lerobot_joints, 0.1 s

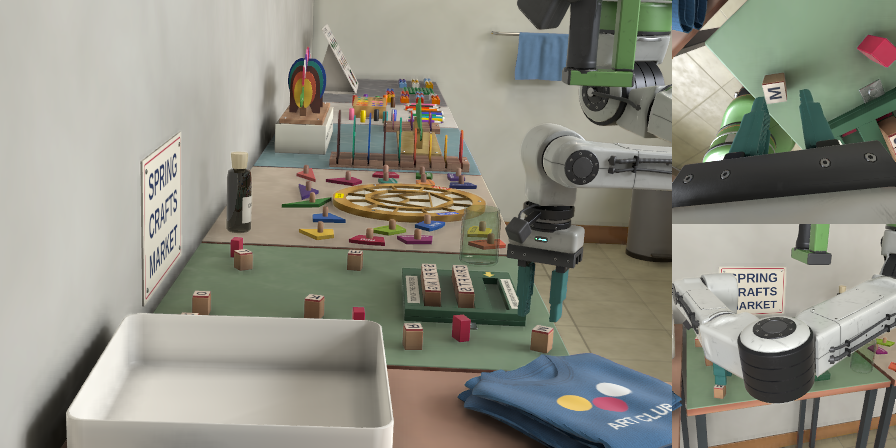R joints -120 80 90 109 -81 -93 127, 506 371 57, 0 -1 -100, 90 -43 0, 35. Torso joints 326. Base. Camera 769 1768 508, 2 -97 -24, -100 -3 3
{"j1.pos": -120.4, "j2.pos": 80.0, "j3.pos": 89.9, "j4.pos": 109.3, "j5.pos": -81.0, "j6.pos": -93.3, "j7.pos": 126.8, "grip.pos": 37, "t1.pos": 326.4, "forward.pos": 0.0, "left.pos": 0.0, "turn_left.pos": 0.0}

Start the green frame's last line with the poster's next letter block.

{"j1.pos": -121.1, "j2.pos": 80.1, "j3.pos": 90.1, "j4.pos": 108.2, "j5.pos": -80.8, "j6.pos": -93.0, "j7.pos": 130.3, "grip.pos": 37, "t1.pos": 326.4, "forward.pos": 0.0, "left.pos": 0.0, "turn_left.pos": 0.0}
